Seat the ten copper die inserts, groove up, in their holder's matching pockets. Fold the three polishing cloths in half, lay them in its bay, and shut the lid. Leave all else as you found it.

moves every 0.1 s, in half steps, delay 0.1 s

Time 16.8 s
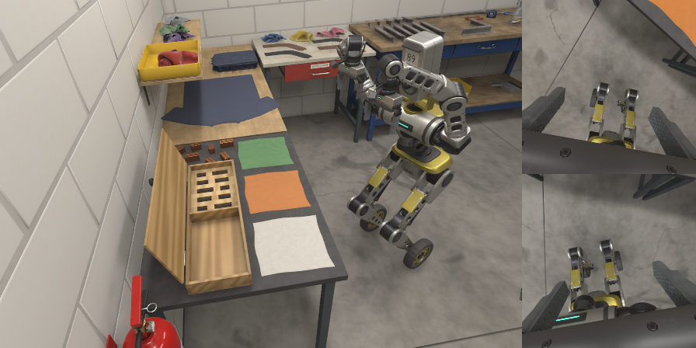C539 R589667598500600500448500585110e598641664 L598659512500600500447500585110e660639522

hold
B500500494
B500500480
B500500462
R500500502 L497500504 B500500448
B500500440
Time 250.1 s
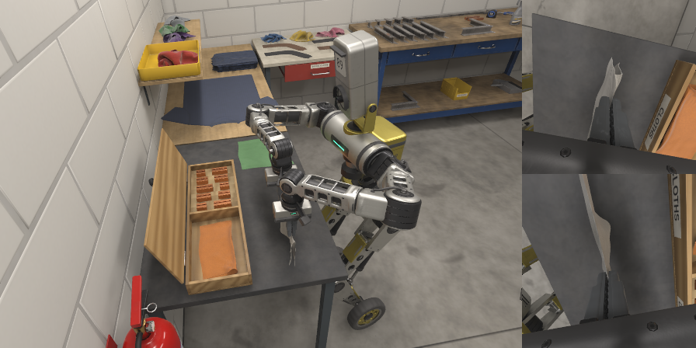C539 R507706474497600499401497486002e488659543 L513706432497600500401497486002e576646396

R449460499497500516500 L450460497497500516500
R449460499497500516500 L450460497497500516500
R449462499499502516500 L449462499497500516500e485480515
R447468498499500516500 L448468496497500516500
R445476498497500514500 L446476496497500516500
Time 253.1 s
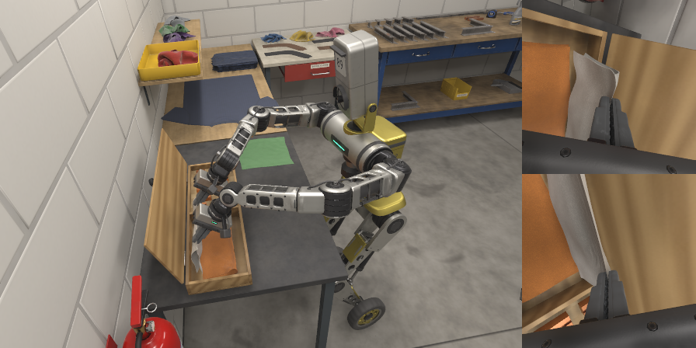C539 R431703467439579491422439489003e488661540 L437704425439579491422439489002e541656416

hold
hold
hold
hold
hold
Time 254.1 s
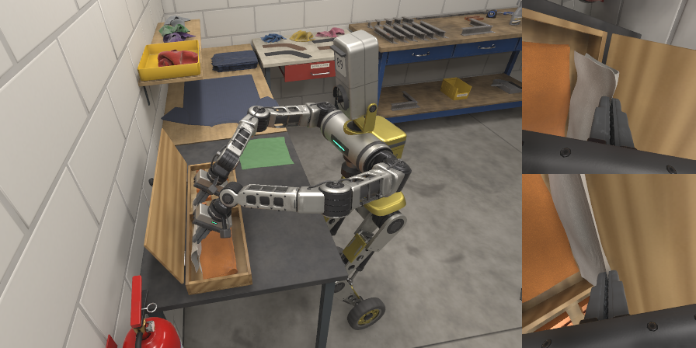C539 R431703467439579491422439489003e488661540 L437704425439579491422439489002e541656416

R496506499 L496504497
R490512498 L491510496500500500500
R486518497 L485518493
R482522497 L483522493
R482524497500502502500 L483522495
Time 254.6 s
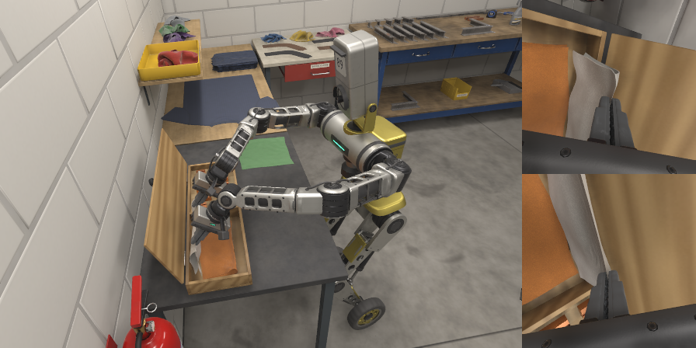C539 R429706467439579491422439489003e489663539 L435706424440579492422439489002e539659418

R486524497 L487522493
R498522500500500500500 L501522496
R510522502501500496500 L512520500500500498500
R520522504 L520520502501500496500e510492490
R524524504501500496500e496498509 L524522502
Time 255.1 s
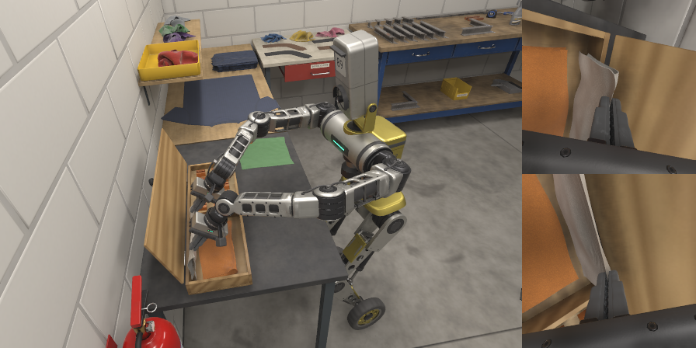C539 R429712466440580491421439489003e488666538 L435712424440580492421440489002e539661418

R524522504501500496500 L524520502499500496500
R524520504501500496500 L524522502501500494500
R524522504501502494500 L524522502
R524524504 L524522500501500496500
R524522504501500496500 L524520502499500496500
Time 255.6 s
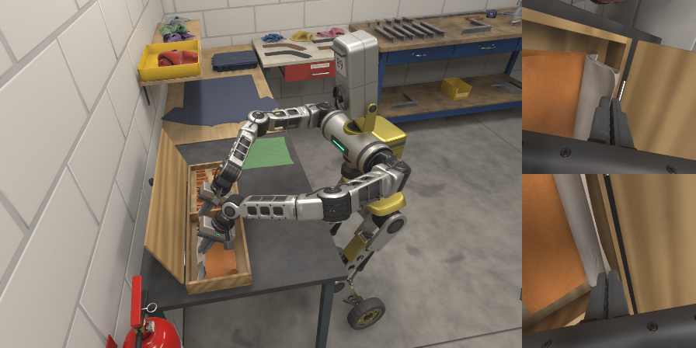C539 R434717467443582492419442489003e487667540 L440717425443582492419442489002e541660415

R524522504501500494500 L524522502499500494500
R522522504501500494500 L524522502501500494500
R524522504501500496500 L524522502
R524522504501500496500 L524522502501500496500
R522522504501500496500 L524520502501500494500
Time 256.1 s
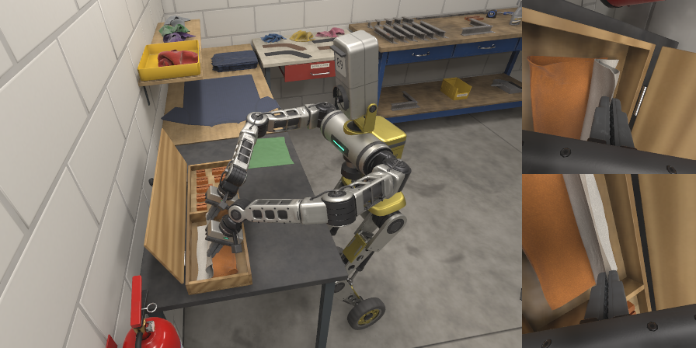C539 R442724468447584492417446489003e486669542 L447724426447584493417446488002e545660411

R522522504501500494500 L524522502499500494500
R524522504503500494500 L524522502499498496500
R524522504 L522522502501498496500
R524522504501500496500 L522520502501500496500
R522520504501500494500 L524522502501500494500
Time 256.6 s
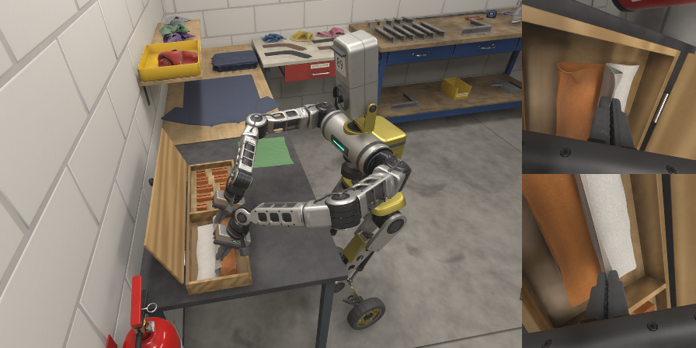C539 R447729469450586493415449488003e486671543 L453729427450586493414450488002e546661409

R522520504501502494500 L522520502
R518518503 L518518501501500496500
R514512503500500498500 L514512501
R506506503
hold
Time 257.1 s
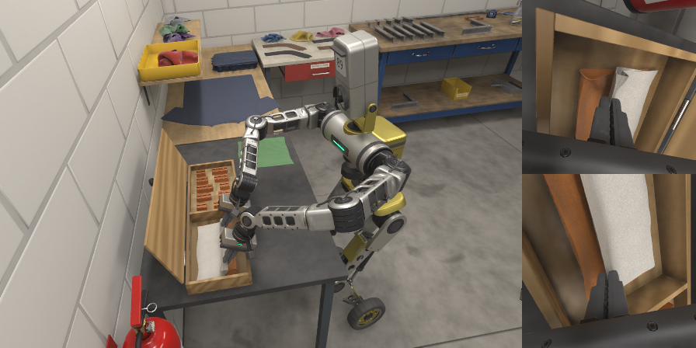C539 R453734469453588493413453488003e486674544 L459734427453588494413453488002e548662407

R500500500 L500500500
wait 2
R502500502 L502500498
R504500501 L504500499
R508500501500500502500 L508500500500500502500
R512500502499500504500 L512500502
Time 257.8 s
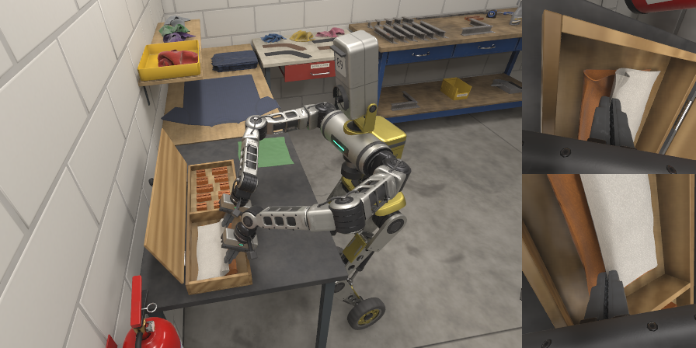C539 R453734469453588493413453488003e486674544 L459734427453588494413453488002e549661406

R513500505 L514500503499500504500
R511500504502500502500e500490498 L512500502
R510500502502500502500 L508500500500500502500
R508500500500500502500 L506500499
hold
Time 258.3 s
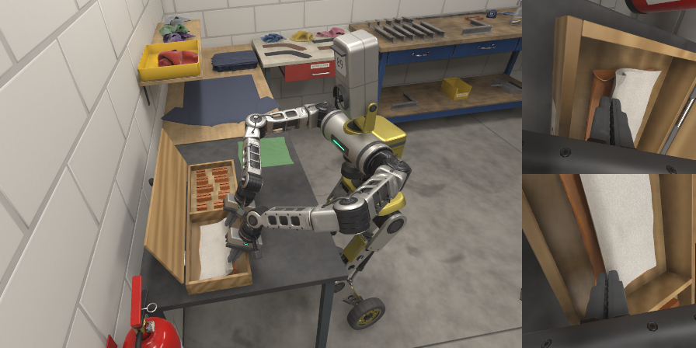C539 R456734470451587493414450488003e486672545 L462734428451587494414451488002e551661405

hold
hold
hold
R500500502500500500514 L500500498498500500514
hold
hold
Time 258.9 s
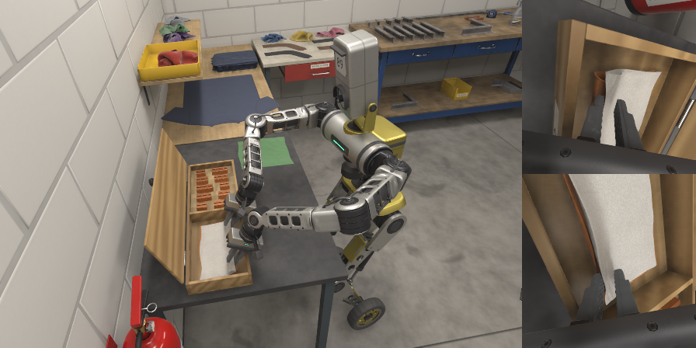C539 R456734470450587493414450488017e486672545 L463734428451587493414451488016e551660405

hold
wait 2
R504494499 L504492503
R510482500500500498500 L512478502
R520464502 L520460504500500498500
R528448505501500496500 L529446506501500494500
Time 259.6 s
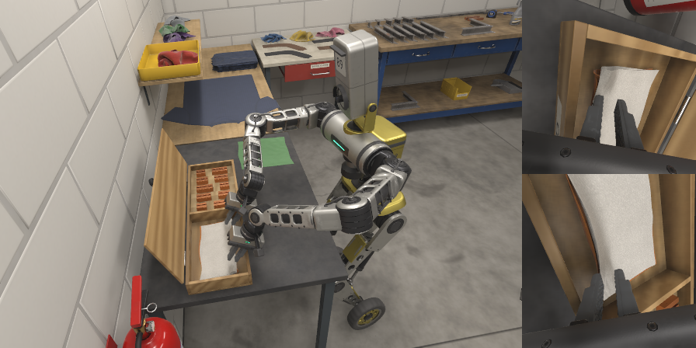C539 R458732470451587493414451488017e486671545 L464731428451587493414451488016e552659404

R532440512501500492500 L534438515502500490500
R530442524503500486500 L533438529503500484500e509462508
R528446536504500480500 L529444540504500478524e494460521
R524448543504500478500 L525450550505498474500
R515458548504496478524 L520462559504494478500
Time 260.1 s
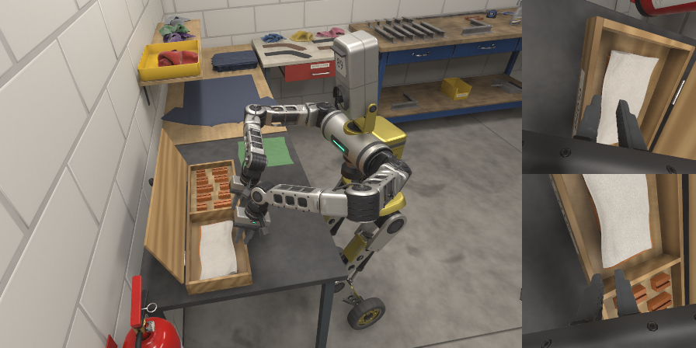C539 R466717476462592494409461487017e485664550 L473715435463593495408463487036e556650405

R502476555505490483500e494488552 L512480567505488485500
R488490563505486487500e495492560 L504494574504482489500
R479496567506482489500 L502500576504480491500
R477500567506480491500 L500502577503480493500
R477502567504480491500 L502502578506480491500
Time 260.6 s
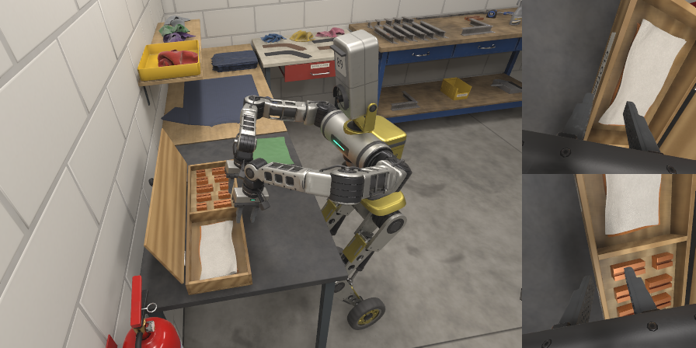C539 R464712494476597495407476473041e484662569 L475711456477597494407477471040e545644418

R475502569504480491500 L501500580506480491500
R475502569506480491500 L502500578504482491500
R475500569506480491500 L502502578503482493500
R477500569506480491500 L502502578505480493500
R477500569506480491500e512500545 L501500580506480491500
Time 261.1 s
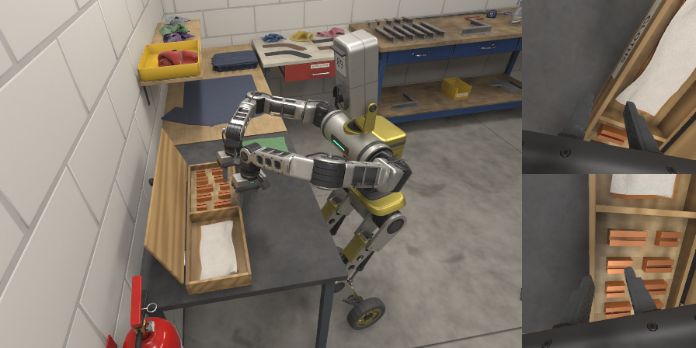C539 R458712511485599495411484456041e485664582 L476712475485599495412485455040e538644429

R477500567506480491500e514502545 L501500580504480491500
R475500569504480491500e514504543 L502500578504482491500
R475502569504480491500e513502537 L502500578505482493500
R477502569506480491500 L502500578505480493500
R477500569506480491500 L501500580506480491500
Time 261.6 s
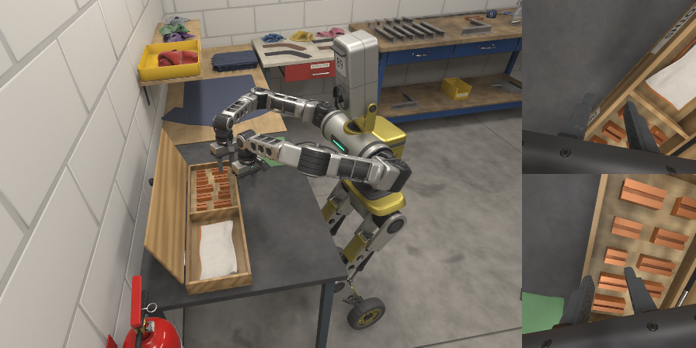C539 R452712530494600497420494440041e489665594 L476712497494600497421494439040e530645446

R478498561503482493500 L501502569503484493500
R483500546503486494500 L502502553503488494500
R491500525503492496500 L502500533503492496500
R496500509
R500500502 L500500502
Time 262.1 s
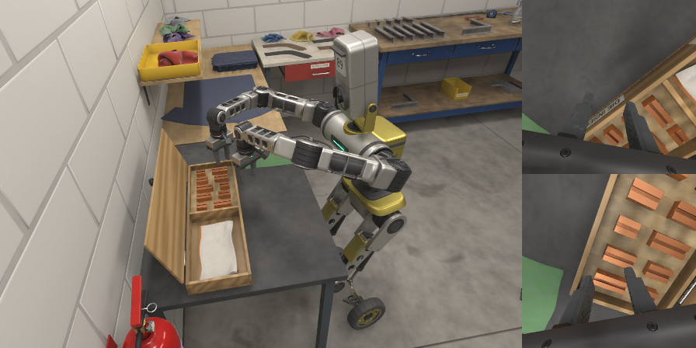C539 R448712542500600500428500430041e491666599 L477712511500600500428500430040e527649460

hold
hold
B500500497
B500500488
B500500475
R500500502 L500500502 B500500462
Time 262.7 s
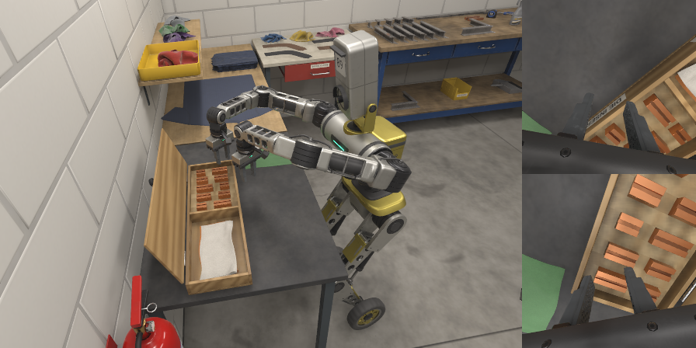C539 R448712544500600500427500431041e492666600 L477712512500600500427500431040e526649461

B500500451
R502500502 L500500502 B500500441
R502500502 L500500502 B500500433
L502500502 B500500428
B500500425
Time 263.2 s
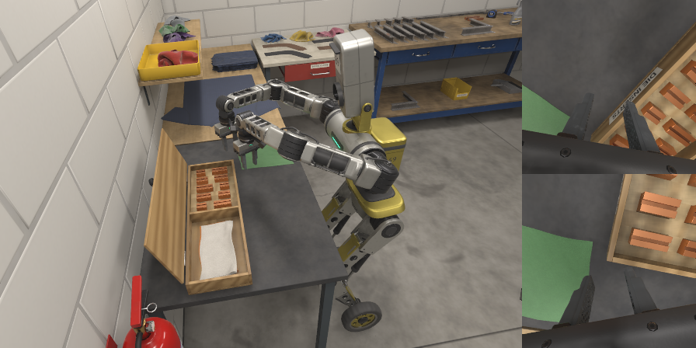C539 R456712571500600500415500447041e510666618 L478712534500600500416500446040e517649474

R500500500 B500500425
B500500427
B500500431
B500500437
B500500445
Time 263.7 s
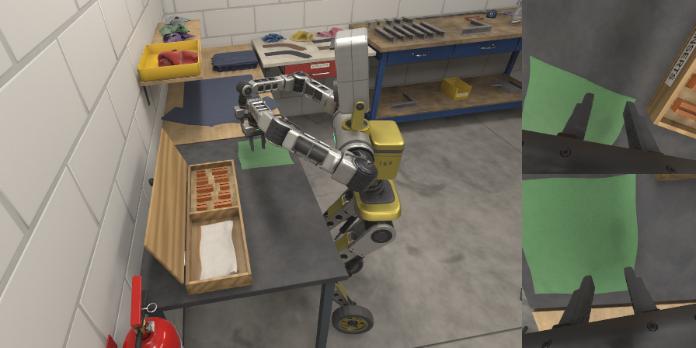C539 R476712606500600500404500472041e541666636 L487712564500600500404500472040e507649496

B500500456
B500500468
R498500498 L498500498 B500500481
hold
R496500497
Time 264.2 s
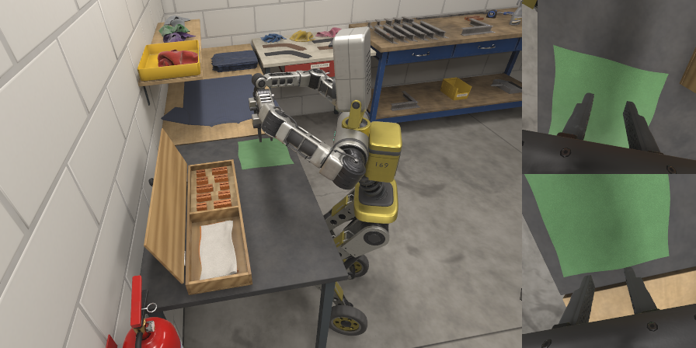C539 R490712622500600500401500487041e559666641 L495712579500600500401500487040e505649508

L498500500
R500500500
hold
hold
hold
R500514500 L500514500
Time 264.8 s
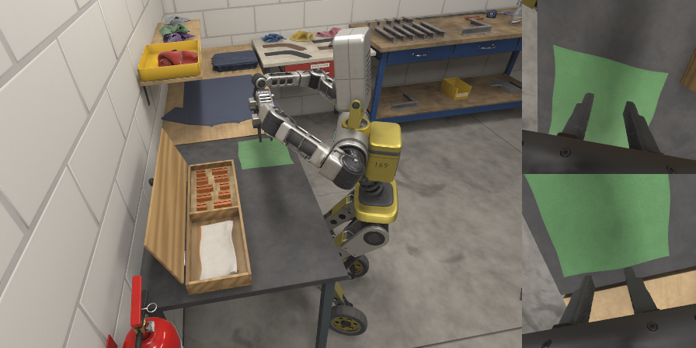C539 R490712621500600500401500487041e559666641 L495712579500600500401500486040e505649508

R500530500 L500530500
R498548502 L498548502
R496558501 L498560502
R498566502 L500566502
R498566502 L500566502
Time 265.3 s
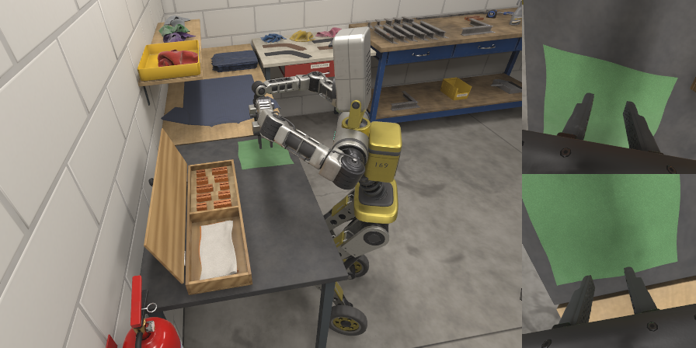C539 R489723621500600500401500487041e559670642 L494723579500600500401500486040e504654509

R498566502 L500566502
R498564502 L498564502
R498552502e496510499 L500552500
R498536500e496504497 L500536500
R498516500e500504500 L500518500
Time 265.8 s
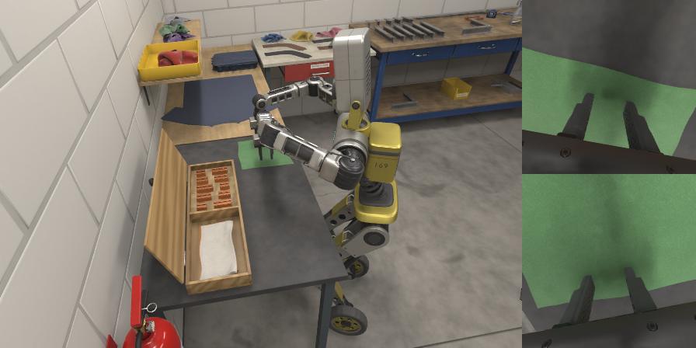C539 R489739622500600500401500487041e558676641 L494739580500600500401500487040e503663511

R500504500e502502500
Re502502500
hold
hold
hold
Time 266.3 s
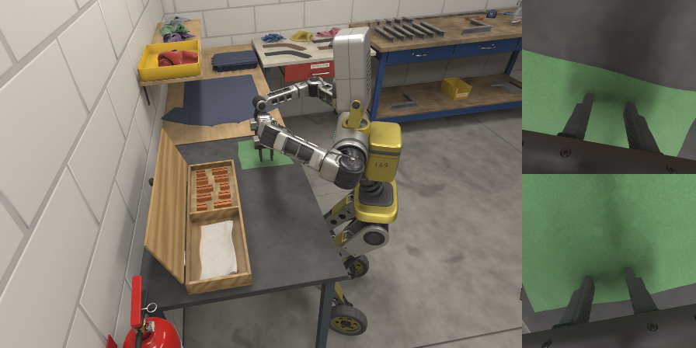C539 R489740622500600500401500487041e558677641 L494740580500600500401500486040e503664511

R500504500 L500504500
R500510500 L500510500
R500514500 L500514500
R500512500 L500512500
R500510500 L500510500
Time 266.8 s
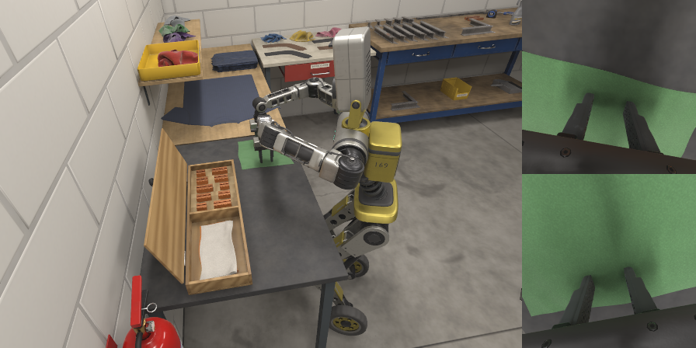C539 R489742622500600500401500487040e558677641 L494742580500600500401500486040e503665511

L500510500
hold
L500508500
R500508500
hold
L500506500
R500506500
hold
R500506500500500500494 L500506500500500500494
hold
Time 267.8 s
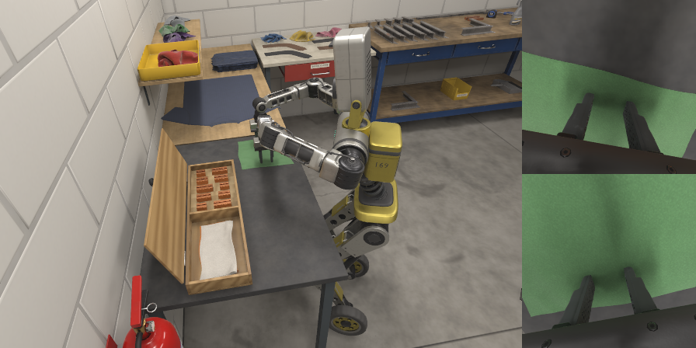C539 R489742622500600500401500487039e558678641 L494743580500600500401500486040e503666512

L500508500
hold
R500508500500500498494 L498506500500500500494
hold
R500508500500500500495 L500508500498500500494
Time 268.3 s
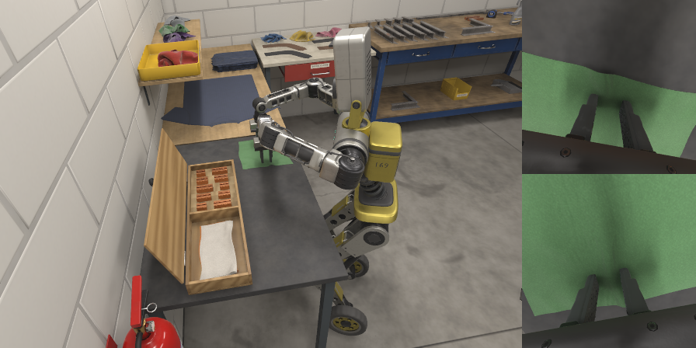C539 R489742622500600501401500487029e557678641 L494743580500600500401500486029e503665511

hold
R502506500498500500494 L500508500500500500495
R502508500
R500508500500500498495 L498506500500500500494
hold
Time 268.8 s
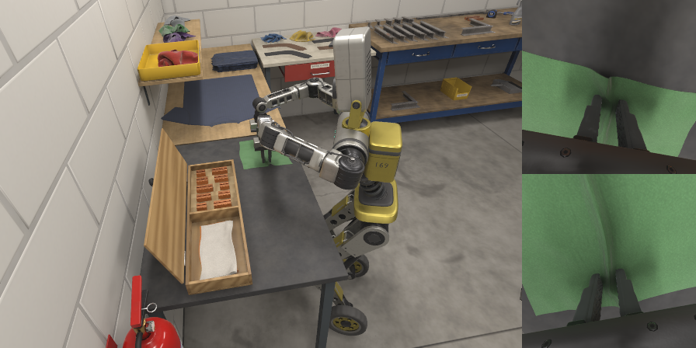C539 R489742622500600500401500486015e558678641 L494743580500600500401500486015e503665512

R500508500500500500495 L500508500500500500495
hold
R502508502498500498497 L500508500498500500496
hold
R502510500500500500495
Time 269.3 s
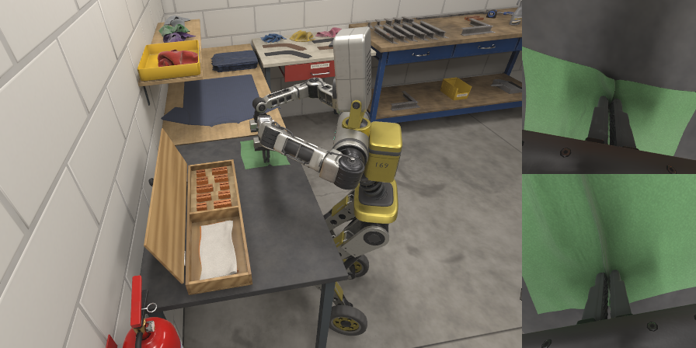C539 R489742622500600500401500486006e557678641 L494743580500600500401500486004e503666512

hold
hold
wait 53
L500508498500500500497
hold
hold
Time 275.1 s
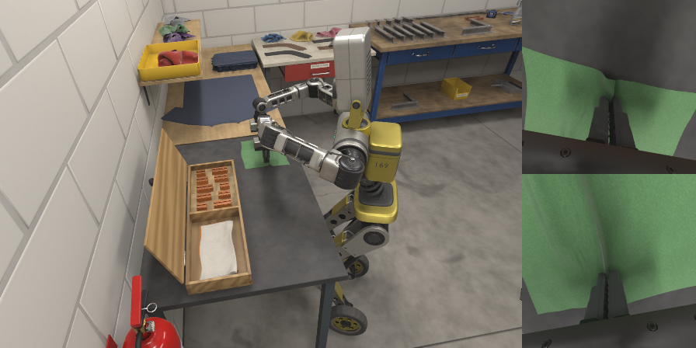C539 R489742622499600500401499486002e558678641 L494743580500600500401500486002e503666512

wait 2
R502500502 L500496498498502500504
R502488502 L500480498
R502466500500500498500 L498458500
R500448500 L498442500
R498442502 L500434498
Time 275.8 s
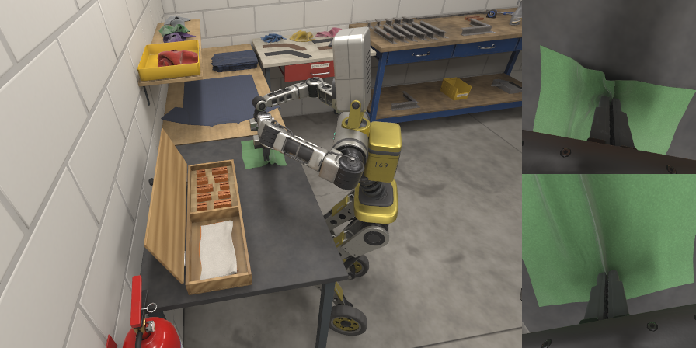C539 R489737622500600500401500486002e558676641 L494736580500600500401500487002e503661511

R500444502 L500436498
R500442500 L500436500500500498500
R500444500 L500438500
R498444500 L498438498
R498444502e495472495 L498438498
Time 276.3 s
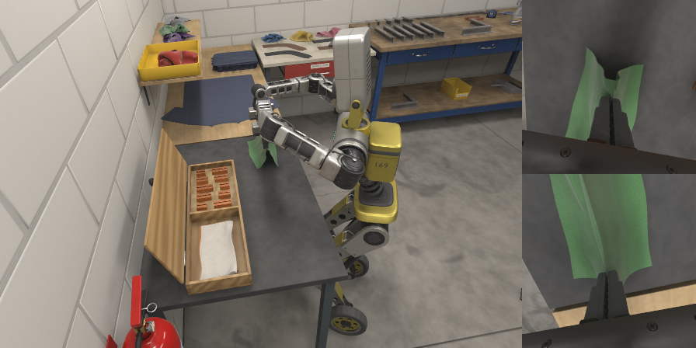C539 R489723622500600500401500486002e558671641 L494721580500600500401500487002e503654509

R498446500 L495438493
R496446497 L490442488498500502500
R491448492500500502500 L482444478497500506500e503462484
R486452489 L477450471499500508500
R481456484501500504500 L474452467498500510500
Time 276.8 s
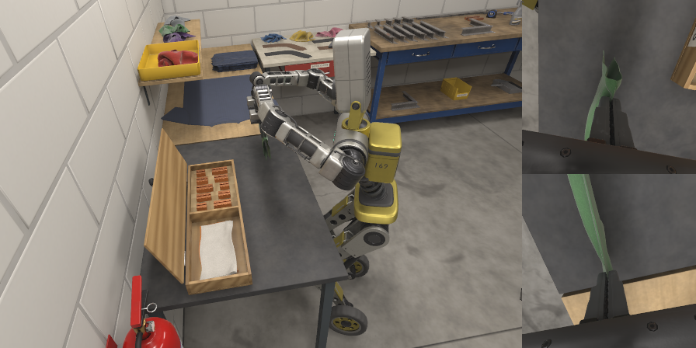C539 R487707620499600499401499486002e555663639 L491703577498600500401498487002e505644505

R477458481500500508500 L470454464496500509500
R475458481502502509500 L465458461494502509500
R473460479502502509500 L461468458494504509500
R472466476502502509500 L455478457496510509500
R472472474502504509500 L449488456498516512500
